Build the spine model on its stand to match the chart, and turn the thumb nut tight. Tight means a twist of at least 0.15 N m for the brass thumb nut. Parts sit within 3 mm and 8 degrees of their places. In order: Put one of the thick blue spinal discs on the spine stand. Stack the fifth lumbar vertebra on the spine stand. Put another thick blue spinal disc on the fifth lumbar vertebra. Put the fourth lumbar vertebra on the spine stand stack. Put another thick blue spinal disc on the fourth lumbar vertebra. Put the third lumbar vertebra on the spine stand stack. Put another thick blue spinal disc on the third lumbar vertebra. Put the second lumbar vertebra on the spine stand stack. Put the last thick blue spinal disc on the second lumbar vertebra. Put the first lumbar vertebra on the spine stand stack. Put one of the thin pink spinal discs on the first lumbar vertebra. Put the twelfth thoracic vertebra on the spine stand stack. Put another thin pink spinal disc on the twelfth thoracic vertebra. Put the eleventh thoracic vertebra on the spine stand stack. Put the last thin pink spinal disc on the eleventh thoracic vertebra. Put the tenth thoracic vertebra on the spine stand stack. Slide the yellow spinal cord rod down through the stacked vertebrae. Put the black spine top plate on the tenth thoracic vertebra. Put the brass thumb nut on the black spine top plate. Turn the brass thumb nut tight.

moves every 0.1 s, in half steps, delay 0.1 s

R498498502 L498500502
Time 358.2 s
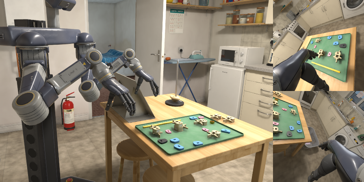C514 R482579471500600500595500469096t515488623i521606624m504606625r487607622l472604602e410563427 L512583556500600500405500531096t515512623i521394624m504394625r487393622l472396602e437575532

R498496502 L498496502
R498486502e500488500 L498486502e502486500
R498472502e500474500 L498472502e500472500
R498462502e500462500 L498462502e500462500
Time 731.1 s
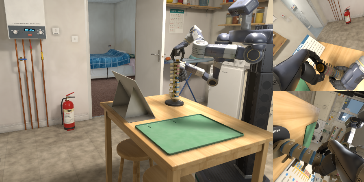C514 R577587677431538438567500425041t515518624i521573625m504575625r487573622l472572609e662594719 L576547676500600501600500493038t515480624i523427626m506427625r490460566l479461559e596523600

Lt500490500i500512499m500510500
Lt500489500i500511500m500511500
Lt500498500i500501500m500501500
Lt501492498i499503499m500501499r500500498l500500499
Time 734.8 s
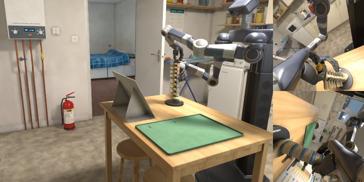C514 R577587677431537438566500425041t515518624i520573625m505575626r488573622l473572609e662594719 L576547676500600500422500438036t517478624i524428625m506427624r490459561l479461555e599522609

L502500498500480500500r500502503e487512476
L502500498500456500500r500501503l500500502
L503500495500434500500
L503498495500418500500r500500502e479544420
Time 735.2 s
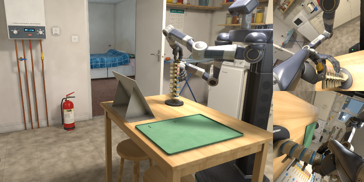C514 R577587677431537438567500425041t515518624i520573625m505575626r488573622l473572609e662593719 L575548676500600500438500421037t515479625i524428625m506427625r490461564l479461559e597526603

L504498497500408500500r500499501
L504498499500402500500r500499501
L506498499502398500500e494502446
L506498499502398500500
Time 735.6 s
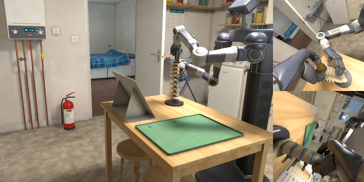C514 R577587677431537438567500425041t515518624i520573625m505574626r488573622l473572609e662593719 L575548676500600499505499400037t515479625i524428625m506427625r491460565l479461559e593533587

L506498499502398498500
L504498499500398498500
L504498499500398500500e503460540
L504498501500398500500
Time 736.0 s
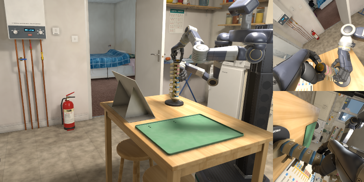C514 R577587677431537438567500425041t515518624i520573625m505574626r488573622l473572609e662593719 L576548676501600500574499432037t515479625i524428625m506427626r491460566l479461559e593529585

L502500500500396500500e516462576
L502500498500396500500
L504498497500424500500
L504498499500466500500
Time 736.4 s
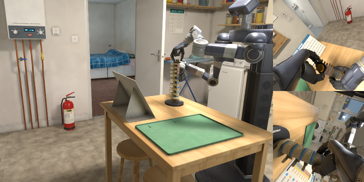C514 R577587677431537438567500425041t515518624i520573625m505574626r488573622l473572609e662594719 L576548676500600500600500502037t515479625i524428625m506428625r491460566l479461559e596521600

hold
hold
Ri500485497m500491498l499498500 L504498497t500498500m500501500
Lt500494500i500508500m500509500
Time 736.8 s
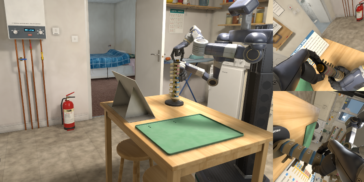C514 R577587677431537438567500425041t515518624i520573625m505574626r488573621l473572609e662594719 L576548676500600500599500510037t515479625i524428625m506427625r491460566l479461559e597520604

Li500511500m500511500
Lt500494500m500505500
Lt500494500m500504500
Lt500498499i500501500m500502499
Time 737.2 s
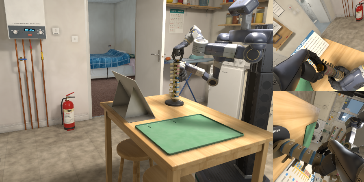C514 R577587677431537438567500425041t515518624i521573626m504574626r488573622l472572609e662594719 L576547676500600500600500510023t515473625i524436626m506436626r491460566l479461559e597520604

Lt501487496i499506498m500507497r500500499l500500499
Lt502477492i498511496m500511495r500500497l500500497
Lt502472490i498514495m500513494l501500497
L504498497500510500500r500500497
L502498498500526500500t502473490i498514495m499514494r499500497l501499498
